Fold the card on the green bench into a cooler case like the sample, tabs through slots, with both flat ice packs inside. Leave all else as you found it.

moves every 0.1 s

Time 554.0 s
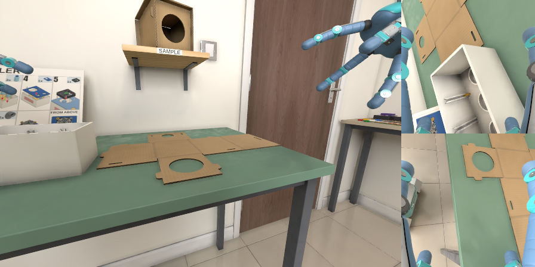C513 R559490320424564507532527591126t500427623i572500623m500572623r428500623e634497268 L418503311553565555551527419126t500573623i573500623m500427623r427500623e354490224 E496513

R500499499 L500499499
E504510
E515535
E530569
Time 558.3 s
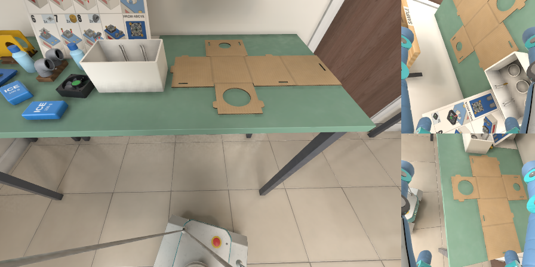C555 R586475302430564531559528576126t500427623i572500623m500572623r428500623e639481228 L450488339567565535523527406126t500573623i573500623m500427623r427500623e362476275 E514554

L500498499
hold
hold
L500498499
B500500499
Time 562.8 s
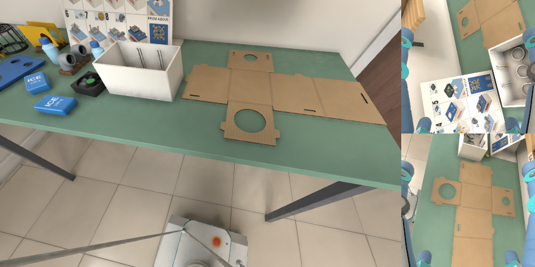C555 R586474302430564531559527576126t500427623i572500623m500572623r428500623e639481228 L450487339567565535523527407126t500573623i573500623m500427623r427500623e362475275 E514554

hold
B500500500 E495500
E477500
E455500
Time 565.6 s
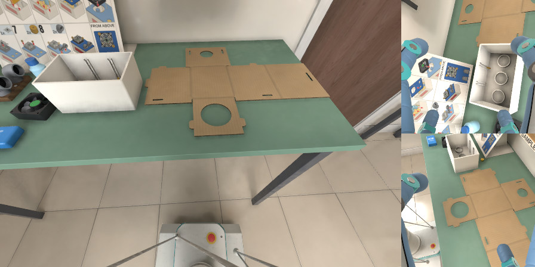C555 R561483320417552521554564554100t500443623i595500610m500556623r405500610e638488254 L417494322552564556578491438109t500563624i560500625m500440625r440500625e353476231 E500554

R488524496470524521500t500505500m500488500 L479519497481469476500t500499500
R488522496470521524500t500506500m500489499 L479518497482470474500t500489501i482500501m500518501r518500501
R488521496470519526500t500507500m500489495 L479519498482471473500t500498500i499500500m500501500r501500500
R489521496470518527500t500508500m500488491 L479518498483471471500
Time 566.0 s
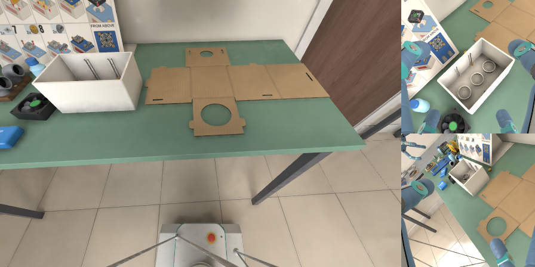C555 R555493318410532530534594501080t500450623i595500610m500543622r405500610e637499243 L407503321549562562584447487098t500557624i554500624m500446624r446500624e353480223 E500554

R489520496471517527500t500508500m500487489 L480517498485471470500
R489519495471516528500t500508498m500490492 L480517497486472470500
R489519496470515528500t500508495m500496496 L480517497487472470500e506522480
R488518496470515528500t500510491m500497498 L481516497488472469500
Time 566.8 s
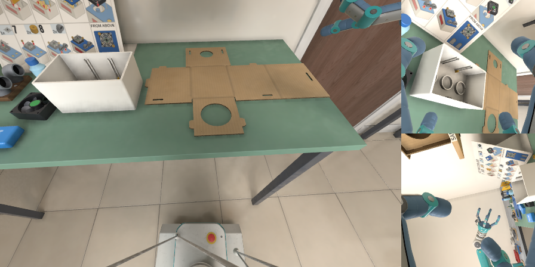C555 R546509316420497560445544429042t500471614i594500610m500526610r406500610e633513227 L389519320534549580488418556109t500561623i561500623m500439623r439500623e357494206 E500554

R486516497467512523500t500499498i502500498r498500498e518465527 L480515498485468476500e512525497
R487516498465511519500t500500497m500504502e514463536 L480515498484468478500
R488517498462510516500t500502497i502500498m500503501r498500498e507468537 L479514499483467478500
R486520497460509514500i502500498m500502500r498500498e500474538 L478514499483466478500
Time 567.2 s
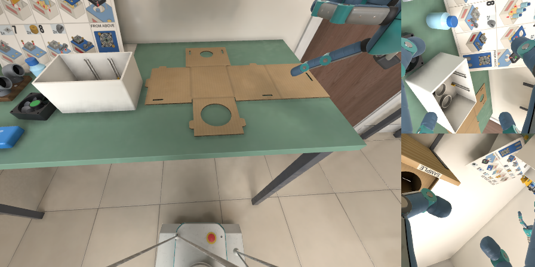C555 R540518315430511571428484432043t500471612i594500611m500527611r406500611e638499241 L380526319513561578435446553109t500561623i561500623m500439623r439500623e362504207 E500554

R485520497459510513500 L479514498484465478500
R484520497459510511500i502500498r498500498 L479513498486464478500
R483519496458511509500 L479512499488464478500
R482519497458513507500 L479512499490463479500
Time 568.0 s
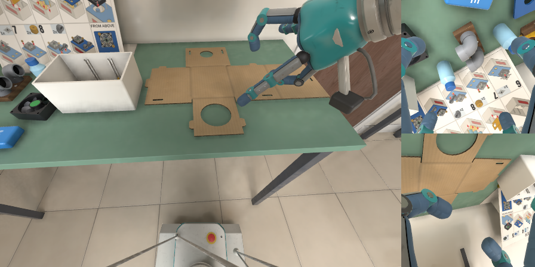C555 R526538311450573547432434531044t500471611i591500613m500529611r409500613e623493272 L361539318483584552410509457109t500561623i561500623m500439623r439500623e372518222 E500554

R484517497468530497500 L482509499498459485500
R484516497470532494500i503500497 L482509499499458486500
R484515497473533491500r496500497 L482509499499458487500
R485515497475533488500 L482509499500458488500
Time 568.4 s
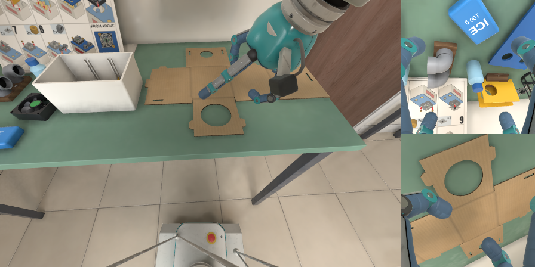C555 R520546310472592529452461578044t500471611i590500614m500529611r410500614e603500283 L354543317475589538449521417109t500561623i561500623m500439623r439500623e378523232 E500554

R486520497476532487500 L483514499500460489500
R488528498478530487500r497500497 L484523499500463490500
R492536498486520491500r497500497 L490532499500475493500
R497539499494508497500r497500497e486514495 L496537499500489497500e507507499
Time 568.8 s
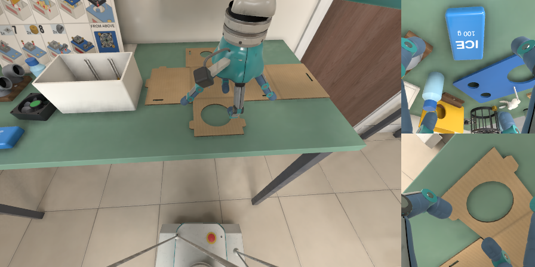C555 R515559308500600501492499600044t500471611i590500614m500529611r407500612e584505286 L346554317473594521509524403109t500561623i561500623m500439623r439500623e384525240 E500554

R501533499r498500498 L499532498500497500500e503505494
R501522500501500500500 L500521499e502503495
R500510500 L500510499
R500503499r498500498 L500503499
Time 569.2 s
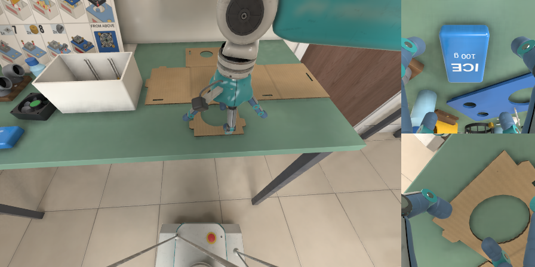C555 R515570308500600500494500600044t500471611i590500614m500529611r408500612e583509284 L346565316472594520512524404109t500561623i561500623m500439623r439500623e385527239 E500554

Rr496500496
hold
hold
hold
hold
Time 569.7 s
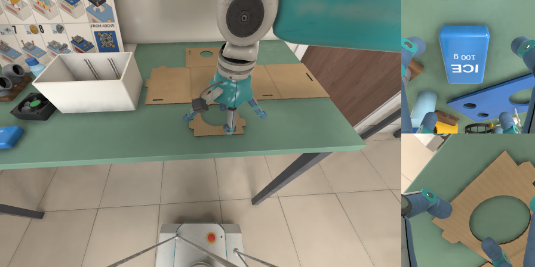C555 R515570308500600500494500600044t500471611i590500614m500529611r408500612e583509284 L346565316472594520512524404109t500561623i561500623m500439623r439500623e385527239 E500554

R500497499 L500497499
hold
hold
hold
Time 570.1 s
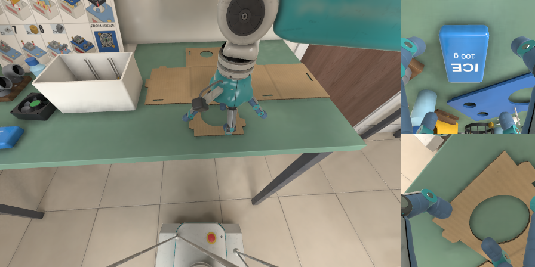C555 R515569308500600500494500600044t500471611i590500614m500529611r408500612e583509284 L346564316472594520512524404109t500561623i561500623m500439623r439500623e385527239 E500554

R501506499 L495504503t500498500i499500500m500501500r501500500
R501515499 L491510507t500496501i493500501m500507501r507500501
R500519499 L489512510t500498500i497500500m500503500r503500500
R500519499t500502500i506500494m500496500 L488512510t500498500i496500500m500504500r504500500
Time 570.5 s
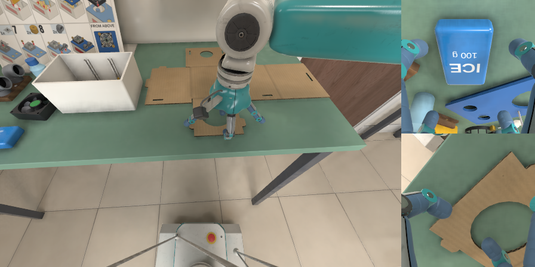C555 R515574308500600500494500600044t500471611i590500614m500529611r408500612e582511283 L343568319473594520512524404104t500559624i558500624m500442624r442500624e385525242 E500554

R500518498t500510500m500488500 L489511509t500494500i492500500m500508500r508500500
R500515498t500513500m500488500 L492509507t500495499i495500499m500505499r505500499
R500507499t500512500m500488500 L495504504t500490500i489500500m500511500r511500500
R501502499t500509500m500495500 Lt500491500i489500500m500511500r511500500
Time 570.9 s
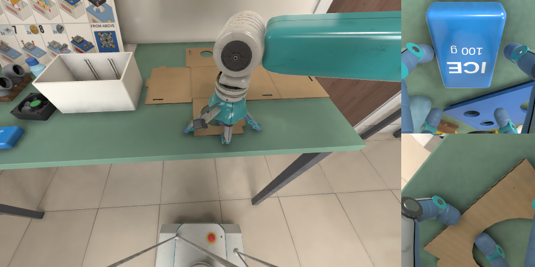C555 R515581308500600500494500600025t500481611i592500612m500519612r407500611e581513281 L339573323473594520511524404090t500553623i551500623m500449623r449500623e384523247 E500554

Rt500497499m500497498 Lt500492500i488500500m500512500r512500500
Rt500499497i502500498m500492495r499500499 Lt500494500i502500500m500506500r506500500
Rt500500497i499500500m500491494r501500501 Lt500507500m500505500r505500500
Rt500504498i498500502m500490496r503500503 Lt500502499i495500499m500503499r503500499
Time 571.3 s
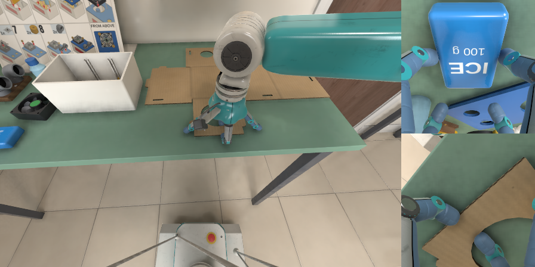C555 R515581308500600500494500600025t500480610i592500612m500518610r407500611e581513281 L339573323472594520511524404075t500547624i548500624m500459623r459500623e384523246 E500554

Rt500506498i497500503m500491496r505500504 Lt500497499i486500498m500510498r510500498
Ri496500503m500490495r506500505 Lt500487498i478500496m500517496r517500496
Rt500507497i495500504m500489494 Lt500487499i481500496m500516496r516500496
R501501498i495500504r506500505 Lt500484499i481500497m500514497r514500497
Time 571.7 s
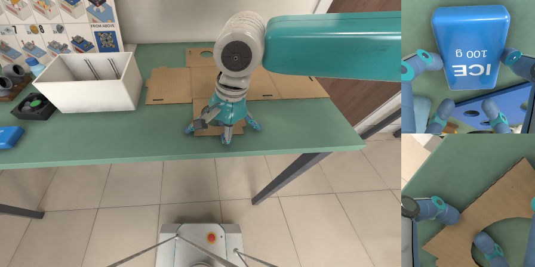C555 R515581308500600500493500600024t500480611i590500614m500518611r407500612e581513281 L339573323472594520511524404062t500549623i540500622m500473620r473500620e384523247 E500554

R502500491i495500504r507500505 Lt500485499
R502499482 L501497499m500504500r504500500
R502500474 L503489499
R502501469 L506479499500502500500
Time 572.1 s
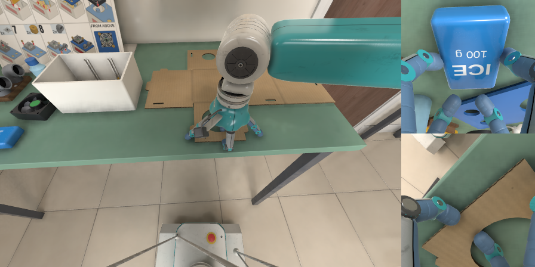C555 R515580301500600501493499600024t500481611i588500615m500518612r410500614e583515279 L340571323472594520512524404054t500548623i540500623m500480619r480500619e384523246 E500554

R503501467r506500504 L510467498500504500500
R503501467e509507492 L515459498500506500500
R503502467e508507492 L522457497500509500500i482501496m500499500r499500500
R503502466499500501500 L529462496500511500500i483501496
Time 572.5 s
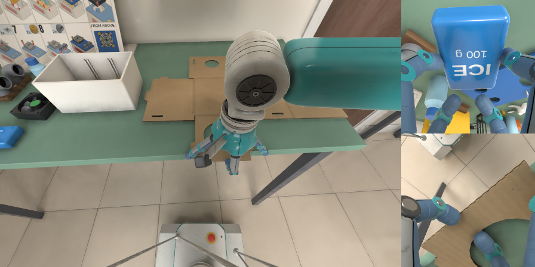C555 R516580288500600501493499600023t500481610i587500616m500518611r413500616e587518276 L346555322474594523502524403054t500548623i540500623m500480619r480500619e382523243 E500554

R503501468499500505500i498500501m500489493r506500503 L537476495500514500500i483502496
R503501469499500509500r506500503 L544489495500517500500i482502496
R503501470499500512500 L546496494500518500500i482502496
R503501472499500515500i497500501r506500503 L546498494500518500500i482502496m500501500r501500500
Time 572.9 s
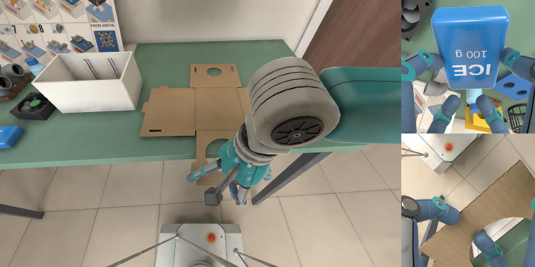C555 R517581275488599500493499600023t500480611i584500618m500517611r420500619e595522268 L364548320480594529479524405055t500548623i540500623m500479619r479500619e384526238 E500554

R503500473499500516500i496500502 L546498494499518499500i482502496
R503499473499500516500i495500503 L545497495499518499500i482502496
R502499476499500515500t500506497i495500503m500491495 L545498495500518500500i482502496
R502499479499500513500t500503498m500494497 L546497494500518500500i482503496
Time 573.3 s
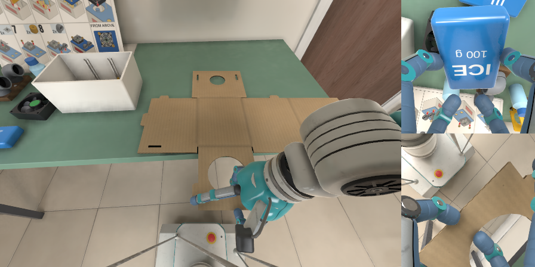C555 R517581264464593498493500600023t500481611i580500620m500517611r424500622e607524256 L385548318489594533454524415054t500548623i540500623m500480619r480500619e387529235 E500554

R502499484499500509500t500502498i499500500m500496498r499500500 L546497494500517500500i482503496m500499500
R501499489500500506500i501500499r498500499e510498491 L545498495500518500500i482503496r499500500
R500499495500500503500r497500498 L545498495499518499500i483503496
Ri502500499r497500498 L545497495499518499500i483503496e505501504
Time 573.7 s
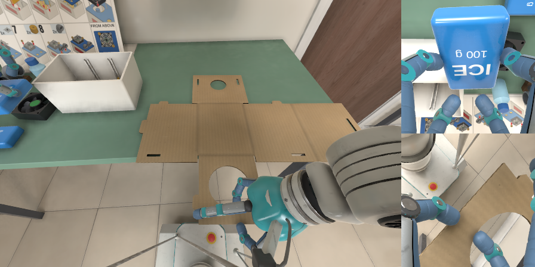C555 R517580259455589498494500600023t500480611i579500620m500517611r423500621e612524252 L405547315498594534433524430055t500548623i540500623m500479619r480500619e390531236 E500554

L545498495500518500500i482503496e496496506
L545498495500517500500i482503496m500501500e497496508
Rt500504499m500495498 L545499494500517500500i482504496r501500500e505500510
Rt500504498 L546499495500518499500i482504496
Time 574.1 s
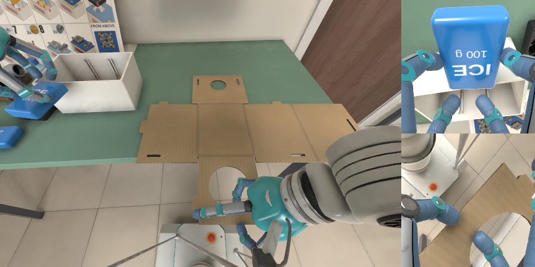C555 R517581259455589497494500600023t500480611i580500620m500517611r421500620e612524252 L426547313507594534416524451055t500548623i540500623m500480619r479500619e391531239 E500554

Ri499500500r500500501 L545500495500518499500i482504496
Rt500504498i498500501m500494497r501500501 L545500495500518500500i482504496
Ri498500501r502500501 L545500495500518500500i482504496e505495520
Ri498500501 L545501495499518500500i482504496m500499500r499500500e505494522
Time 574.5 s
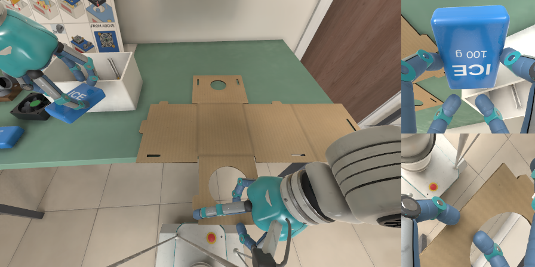C555 R517581259455589497494500600023t500480611i579500620m500517611r421500620e612524252 L446547311517594531406524476054t500548623i540500623m500480619r480500619e395531246 E500554

Rt500505497i498500501r502500501 L544502495499517500500i483504496e513498520
Ri498500501m500493496r502500501 L546501495500517500500i483504496
Ri498500501r502500501 L546501495500518499500i483505496
L545501495500518499500i482505496
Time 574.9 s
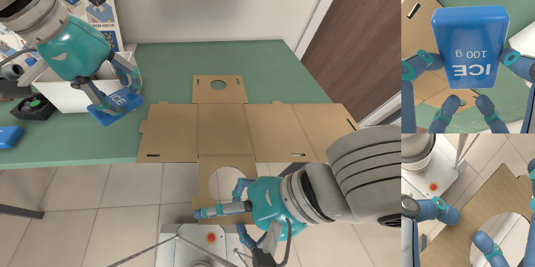C555 R517580259455589497494500600023t500480611i577500621m500517611r423500621e612524252 L467548309524594525403524502055t500548623i540500623m500479619r479500619e403530255 E500554

Rt500506497 L545502495500518500500i482505496m500501500r501500500e516491525
Rm500492496 L545502495500517500500i482505496e516489527
Rr501500500 L544501496500517500500i482505496e523493521
R500499499t500506496 L545501495499518500500i483505496e529495518
